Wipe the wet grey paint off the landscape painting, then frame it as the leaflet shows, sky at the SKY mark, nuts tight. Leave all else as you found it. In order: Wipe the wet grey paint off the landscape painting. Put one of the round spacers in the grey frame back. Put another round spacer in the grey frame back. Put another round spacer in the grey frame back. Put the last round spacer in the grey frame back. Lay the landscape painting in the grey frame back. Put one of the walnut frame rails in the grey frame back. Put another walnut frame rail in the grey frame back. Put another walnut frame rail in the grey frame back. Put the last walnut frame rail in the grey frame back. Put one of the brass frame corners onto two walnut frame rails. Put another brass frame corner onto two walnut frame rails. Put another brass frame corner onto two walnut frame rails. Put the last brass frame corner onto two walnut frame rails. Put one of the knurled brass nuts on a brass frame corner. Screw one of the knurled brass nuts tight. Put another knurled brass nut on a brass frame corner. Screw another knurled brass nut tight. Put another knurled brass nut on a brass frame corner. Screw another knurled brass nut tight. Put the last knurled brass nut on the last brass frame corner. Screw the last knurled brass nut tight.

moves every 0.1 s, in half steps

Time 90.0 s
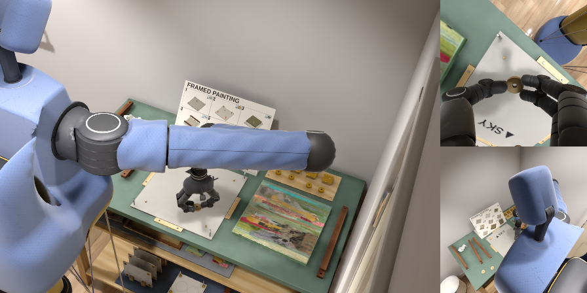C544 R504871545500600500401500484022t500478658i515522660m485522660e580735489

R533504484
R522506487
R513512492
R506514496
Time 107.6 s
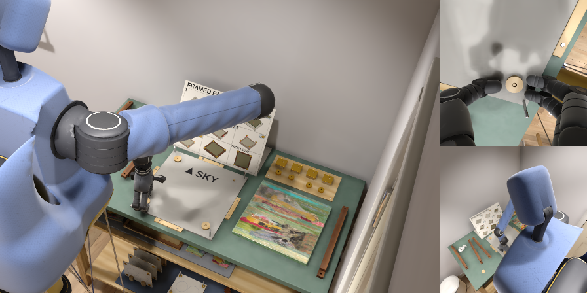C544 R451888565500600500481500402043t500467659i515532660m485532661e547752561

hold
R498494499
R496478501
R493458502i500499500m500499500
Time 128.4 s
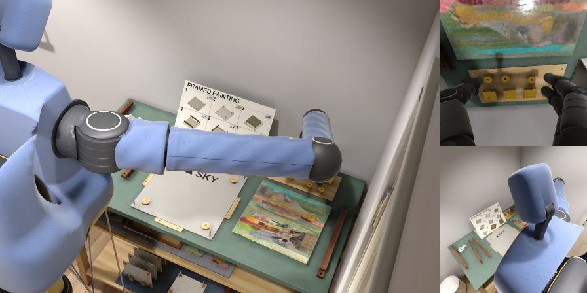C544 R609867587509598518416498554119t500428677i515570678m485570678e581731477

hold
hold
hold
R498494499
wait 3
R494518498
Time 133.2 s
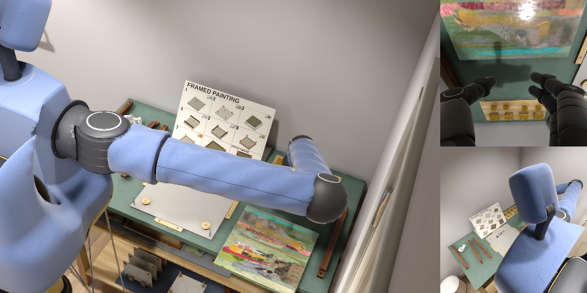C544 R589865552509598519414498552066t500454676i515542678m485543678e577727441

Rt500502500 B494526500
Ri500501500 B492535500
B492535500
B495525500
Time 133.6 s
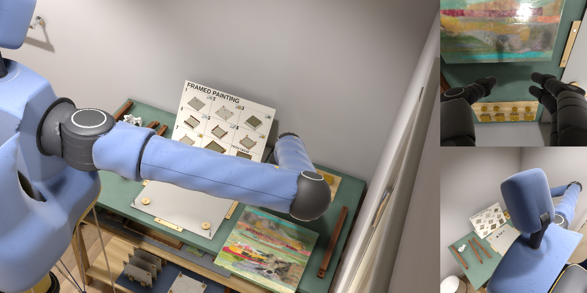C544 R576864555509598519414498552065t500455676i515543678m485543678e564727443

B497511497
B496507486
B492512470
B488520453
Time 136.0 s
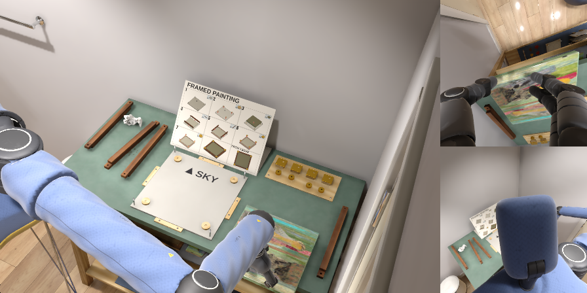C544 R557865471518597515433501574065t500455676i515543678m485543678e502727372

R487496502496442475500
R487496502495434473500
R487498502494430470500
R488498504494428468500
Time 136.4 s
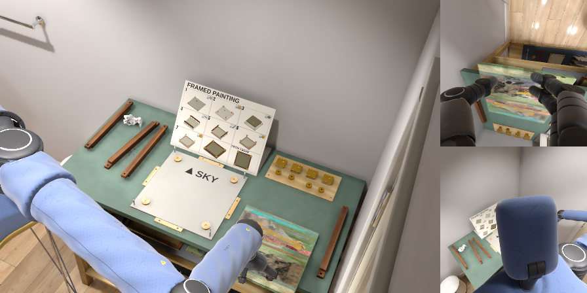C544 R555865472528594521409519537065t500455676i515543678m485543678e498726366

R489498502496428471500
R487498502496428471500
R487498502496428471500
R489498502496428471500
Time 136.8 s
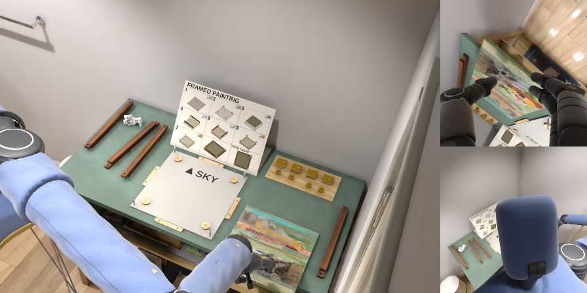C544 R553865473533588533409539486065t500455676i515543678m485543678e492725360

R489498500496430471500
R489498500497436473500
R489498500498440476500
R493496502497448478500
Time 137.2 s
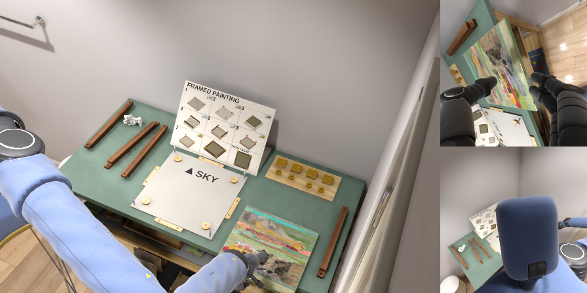C544 R552865473531584545434553447065t500455676i515543678m485543678e488724356

R493498502498456482500
R493502502499464485500
R495508502503470486500
R498518506507478486500
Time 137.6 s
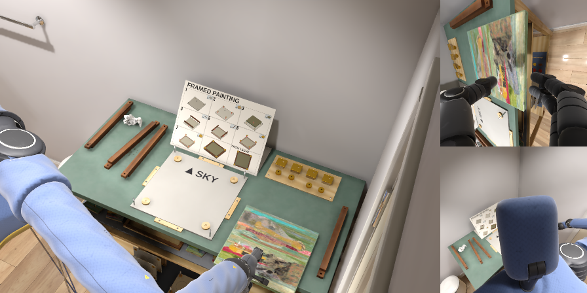C544 R551866474527581553458559431065t500455676i515543678m485543678e488724355

R499530508514484486500
R500538511517492487500
R501544509519498488500
R500536511519500490500
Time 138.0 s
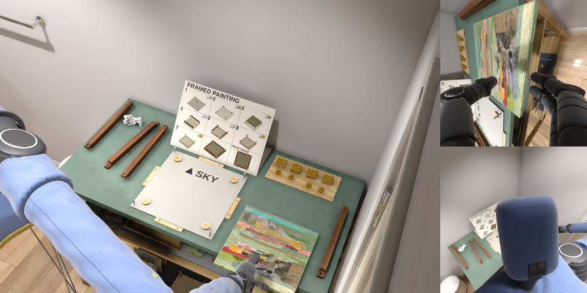C544 R552874476529572563469569435065t500455676i515543678m485543678e491728359

R500526506513500492500e525520526
R499512504508500496500
hold
hold
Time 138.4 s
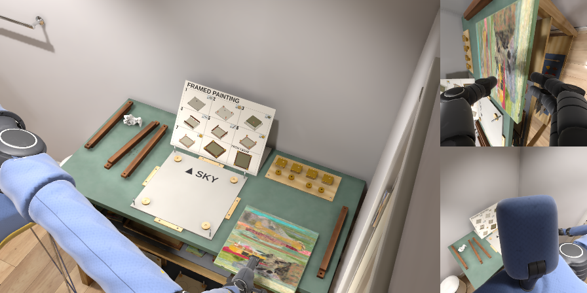C544 R552878477531567567472574439065t500455676i515543678m485543678e494730362

hold
hold
R499514502500502500500e506516506
R501530503500504500500
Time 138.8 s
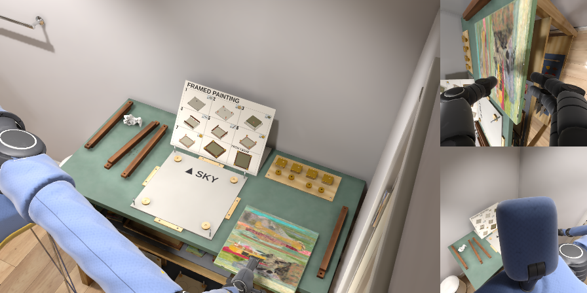C544 R552880477532567567471574439065t500455676i515543678m485543678e494731363

R501536504
R502532505
R502524511501502498500
R505516517
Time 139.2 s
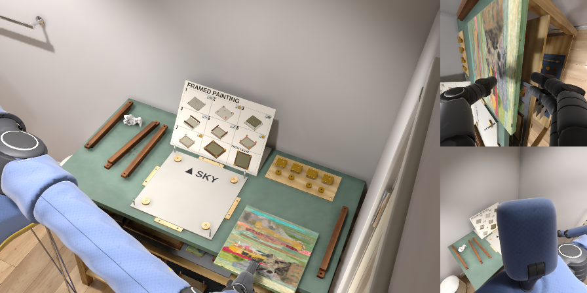C544 R553886479533567567471575440065t500455676i515543678m485543678e498736368

R509506522
R511500527500502500500
R510496527
R508492520t500504500i500496500m500496500
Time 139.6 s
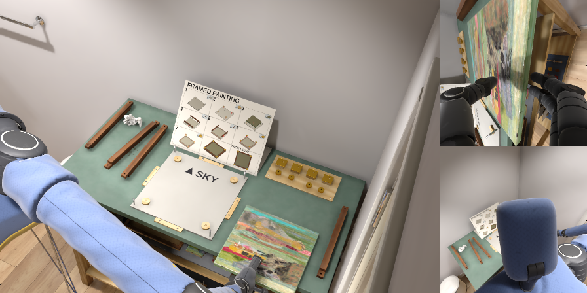C544 R556887484533567567470575441065t500456676i515543678m485543678e501738371

R505480510t500505500i500495500m500495500
R501466504t500505500i500495500m500495500
R497452501t500505500i500495500m500495500
R496444501t500505500i500499500m500499500
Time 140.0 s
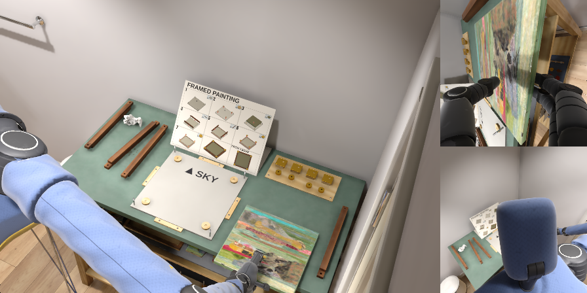C544 R556880485534567567470575441054t500462677i515538678m485539678e499735369

R499438504t500505500
R502432507t500505500i500501500m500501500
R502432511t500505500
R504432514t500505500
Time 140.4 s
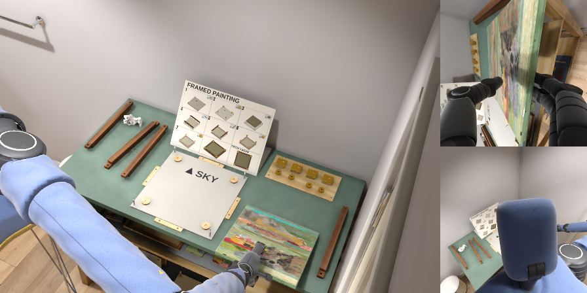C544 R557867487534567567470575441050t500468677i515540678m485540678e494730362

R505434517t500505500
R508436518t500505500
R508440520t500505500
R510442520t500505500
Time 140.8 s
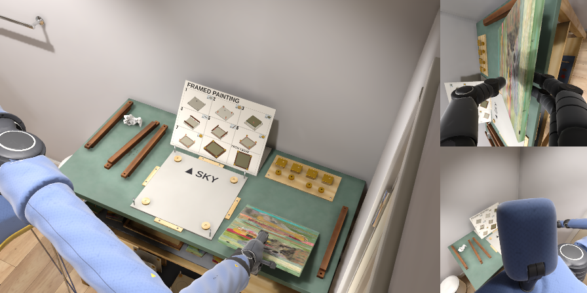C544 R559855490534567566470575441044t500474677i515540678m485540679e491727359

R510442525t500505500
R511444527t500505500
R511450527t500505500
R510456527t500505500
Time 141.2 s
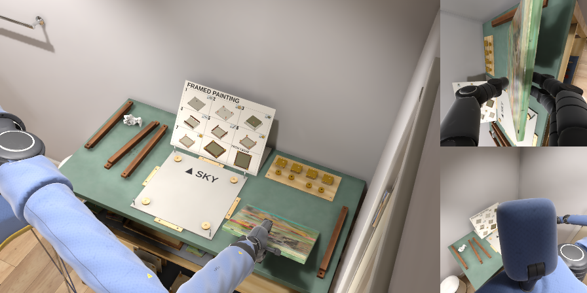C544 R562845496534567567470575441038t500480677i515540678m485540678e490726358

R508464524t500505500
R507472517t500505500
R501484509t500505500
Rt500505500
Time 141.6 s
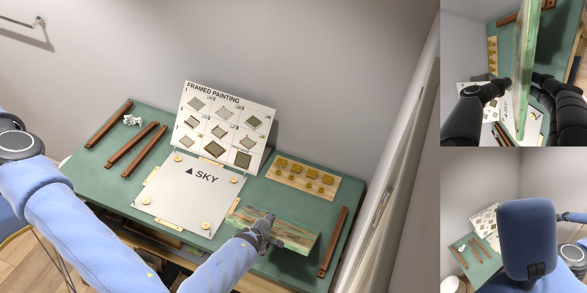C544 R563841499534567567470575441032t500486677i515540678m485540679e491726358

Rt500505500
Rt500505500
Rt500501499i500498499m500497499
Rt500507496i500492498m500492498
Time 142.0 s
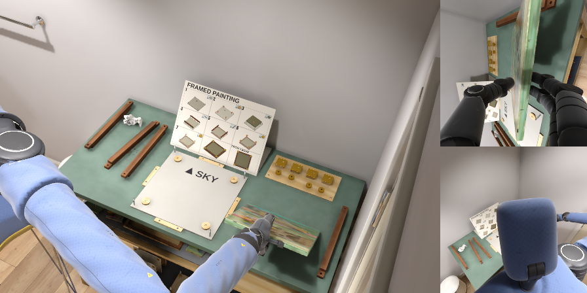C544 R563841499534567567470575441027t500490676i515539678m485540678e491726358

Rt500513492i500486497m500485497
Rt500518490i500482496m500482496
R497496501
Rt500514494i500486497m500486497
Rt500514494m500486497
R496496499
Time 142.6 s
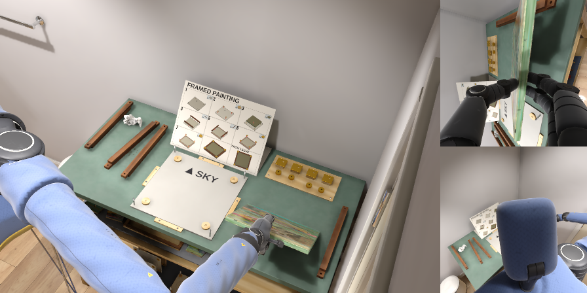C544 R563841499533567567470575441010t500499672i515531677m485532677e491726358

R496496499t500514493i500485497m500485497
Rm500484496
Rt500514492i500484496
hold
R502488507496500501500
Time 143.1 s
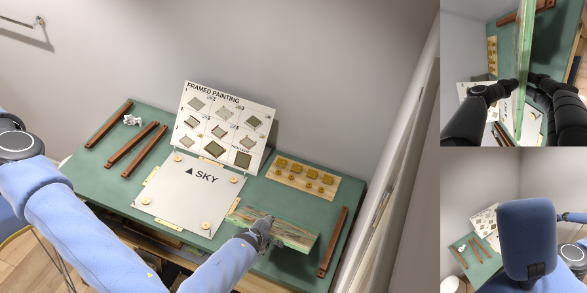C544 R563841498533567566470574440010t500499673i515531677m485531677e491726358

R508476520490500505500
R514462537482500508500
R524450551476500513500
R529446557474500514500
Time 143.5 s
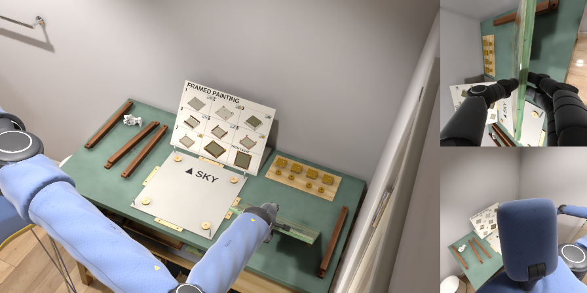C544 R567834506528577557465564431010t500499673i515531677m485531677e496726365

R527450554474500512500e565488578
R521462543478500509500
R515470531483502507500
R511476527485502507500
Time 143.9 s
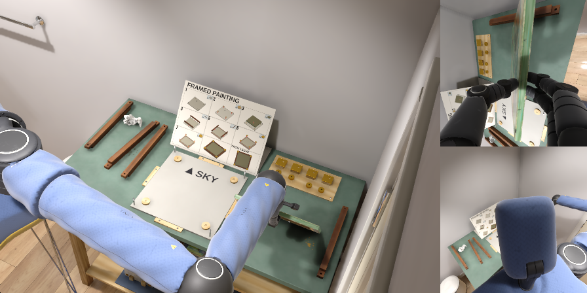C544 R571828514524586546461552424010t500499673i515531677m485531677e506724378

R516472533484500509500
R520470545481500510500
R524472551478500509500e557482601
R521476548480502508500
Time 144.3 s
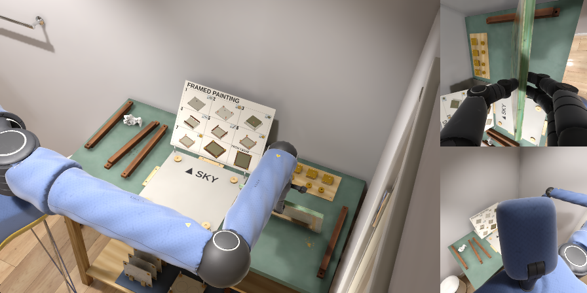C544 R576823523517592535459539418010t500499673i515531677m485531677e516721394

R516482538485502507500
R515486531485500507500
R517486536483500507500
R521484548480500508500
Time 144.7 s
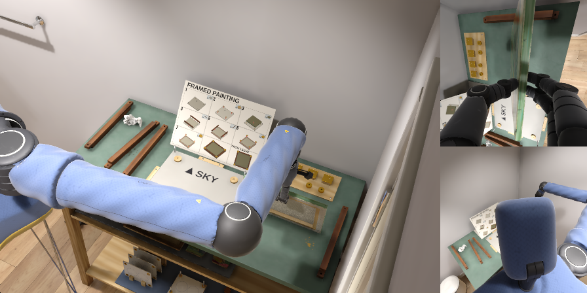C544 R579820530512596525457528414009t500499673i515531677m485531677e523718410

R525486554480500510500e537480623
R523490549482500508500e529478616
R517494536485502505500e520486592
R513492528485502505500e515484584
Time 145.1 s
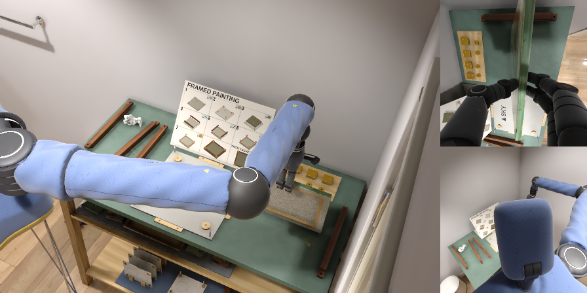C544 R584818539506599513455514412009t500499673i515531677m485531677e528714431

R516486533485500505500e513468600
R516468540485500507500e508452609
R514448537487500506500e502434603
R508430532488500504500e495424592
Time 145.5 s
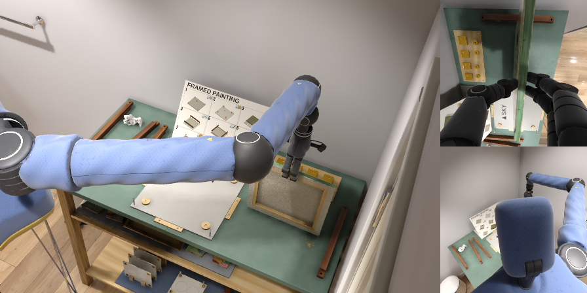C544 R588812546501600503455504411010t500498673i515531677m485531677e529704451

R499424525490500503500e489420579
R489432526493500502500e487434566
R479450531496500501500
R462470542
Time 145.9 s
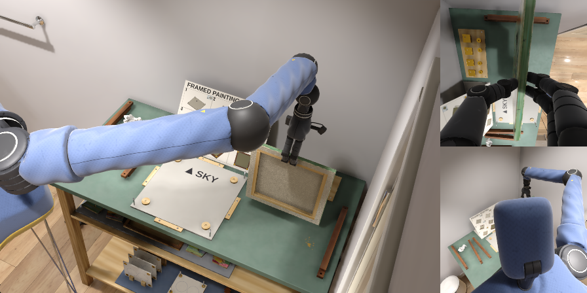C544 R585800552500600500455500411010t500498673i515531677m485531677e527690462

R445484553
R432490561e492476546
R422492565e490472552
R416488568498498499500e493486550
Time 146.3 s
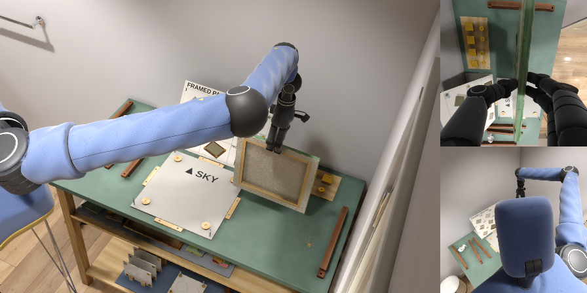C544 R571799565500600499455499411010t500498673i515531677m485531677e525685469

R414492569e496502547
R418494569e495504549
R419496567e494504553
R422496565e493504550
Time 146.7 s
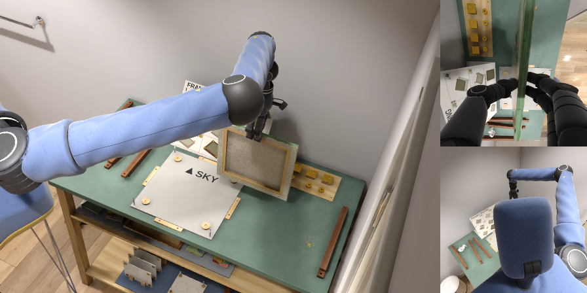C544 R554799579501600498455499411010t500498673i515531677m485531677e524684478

R424496564e493506550
R434496553e492504546
R447494543
R462494529
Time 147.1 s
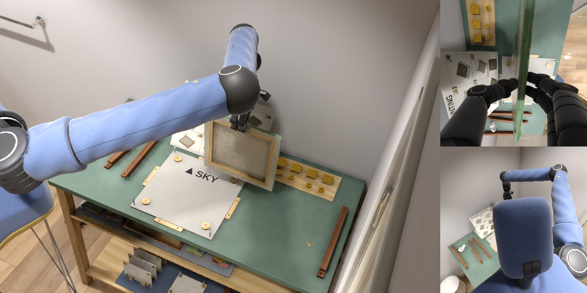C544 R542799590500600498455499410010t500498673i515531677m485531677e522683487

R474494520
R474494518e495498521
R467496527e488486534
R454496539502498501500e483478543
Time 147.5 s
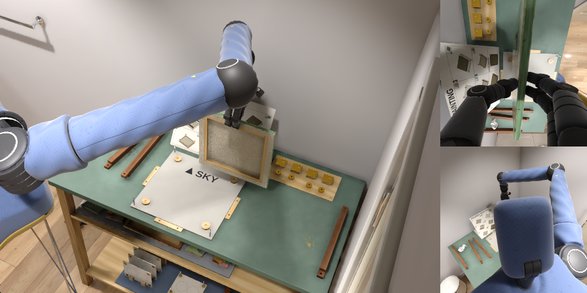C544 R536799595500600499456499410010t500498673i515531677m485531677e520682491

R440498549
R434496555
R434500555
R437500552
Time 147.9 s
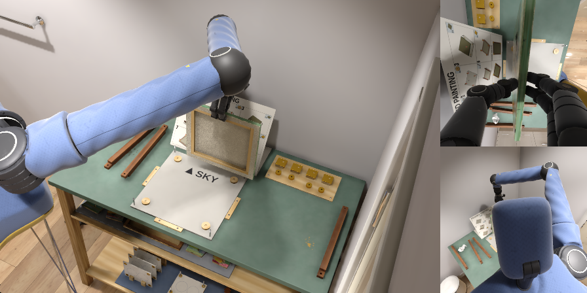C544 R523800606500600499456499410010t500498673i515531677m485531677e517680501

R443502546
R449502541
R456500535
R465498528e487504538
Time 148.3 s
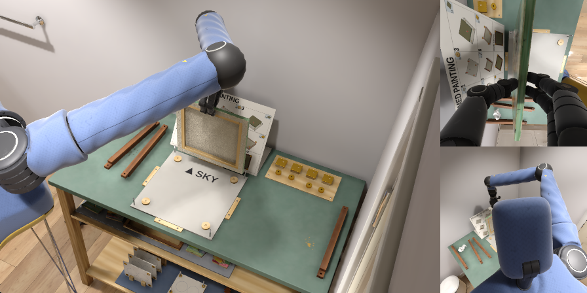C544 R514801614500600499456499410010t500498673i515531677m485531677e514682510

R474498520
R480496514
hold
hold
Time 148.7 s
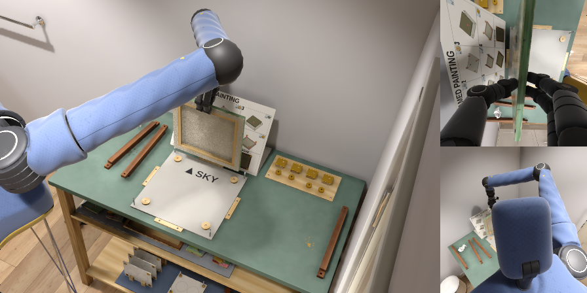C544 R511801616500600499456499410010t500498673i515531677m485531677e513681513

hold
hold
R496496501
hold
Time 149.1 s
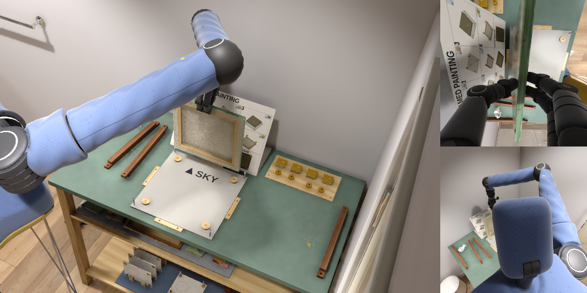C544 R511801616500600499456499410010t500498673i515531677m485531677e513681513

hold
hold
hold
hold
R496496499
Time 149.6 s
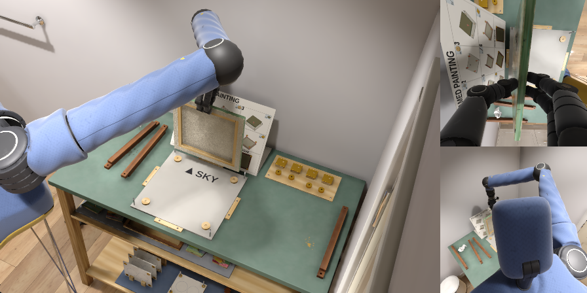C544 R511801616500600499456499410010t500498673i515531677m485531677e513682513

hold
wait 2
R498510495
R498526489501500498500
R499536485
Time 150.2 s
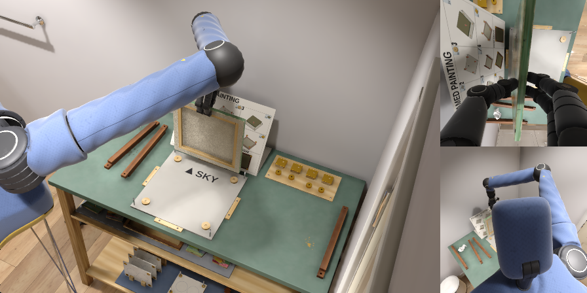C544 R511805615500600499456499410010t500498673i515531677m485531677e514683512

R499534485503502499500
R498528489
R494520492503500499500
R493516495503500499500
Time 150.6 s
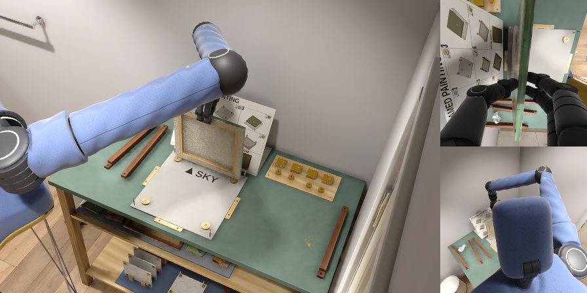C544 R512812613501600501456501410010t500498673i515531677m485531677e516687510

R492512493503500499500
R489508483508500496500
R483508471511500493500
R476508455516500491500e525506428
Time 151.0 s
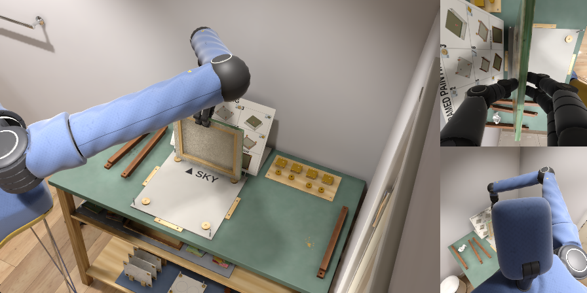C544 R510813609503600505456506411009t500499673i515530677m485531677e518688504

R472510448520500490500e528510415
R471512445520500490500e527516412
R474514453518500492500e523520423
R480512467515500495500e516516442
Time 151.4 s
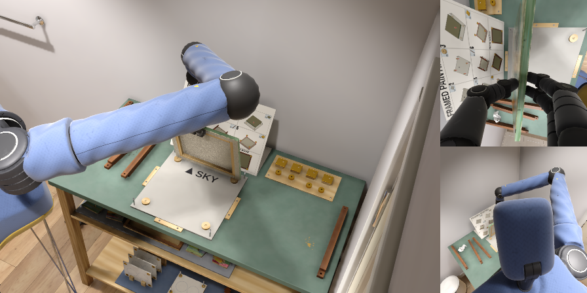C544 R505814599510598518457521412008t500499673i515530677m485530677e523689488

R484510479510500497500t500511495i500489498m500489498
Rt500504498i500496499m500496499
R494504498t500499500i500501500m500501500
Rt500498500i500502500m500502500
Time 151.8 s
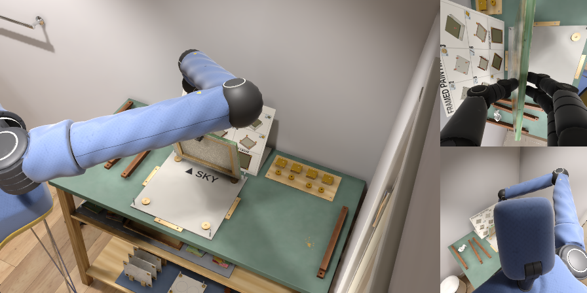C544 R504815596511597522457525413010t500498673i515531677m485532677e525690483

Rt500496500i500503500m500503500
Rt500496500i500503500m500503500
Rt500478501i500513500m500513500
Rt500470503i500514501m500514501
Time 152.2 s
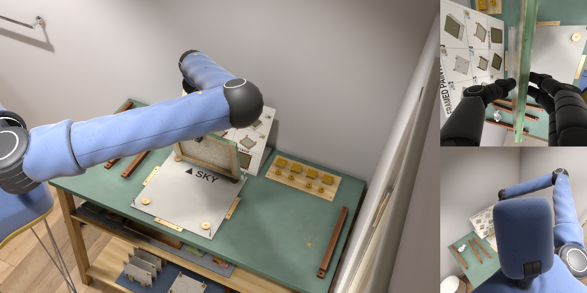C544 R504816596511597522457525413024t500491673i515537677m485537677e525690483

Rt500473503m500511501
hold
R494498498503500499500i500501500
R489500490506498496500
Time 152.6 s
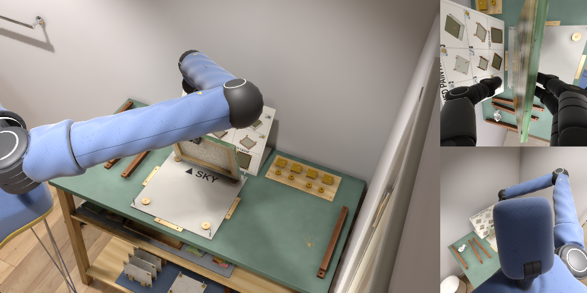C544 R504816596511597523457526414061t500464676i515548678m485548678e525690482

R482502474511498493500t500499500
R474508459516498491500
R471516445520500490500
R466526439525500490500
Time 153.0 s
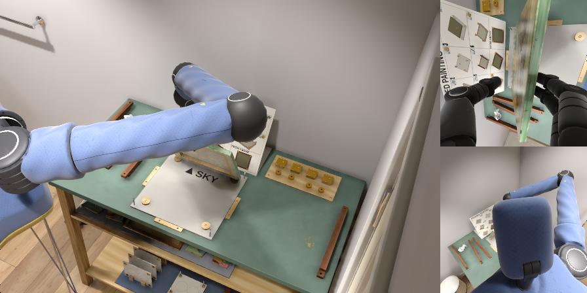C544 R500818589516593533460537416062t500463676i515548678m485548678e527694471

R464532434528500487500e513556397
R462536433526500486500e510564395
R463540438526500488500e505572396
R466546441520500490500
